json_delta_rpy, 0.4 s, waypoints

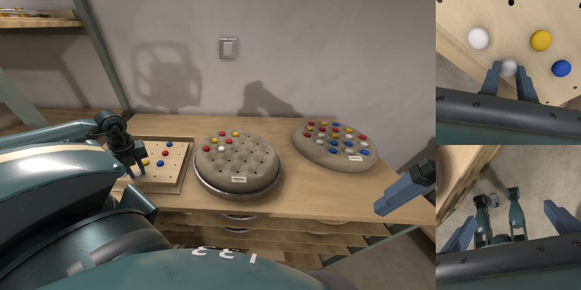R 323 -141 272, 0 0 -100, 0 -100 0, 110. L 197 488 56, -1 0 -100, 92 -39 -1, 26. Base. Head 36 40. Camera 98 51 474, 62 45 -64, 59 -80 0

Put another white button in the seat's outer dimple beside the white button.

{"right": {"position": {"x": 0.0, "y": -0.1, "z": 0.0}}, "left": {"position": {"x": 9.8, "y": -9.5, "z": 68.2}, "grip": 0.00}}
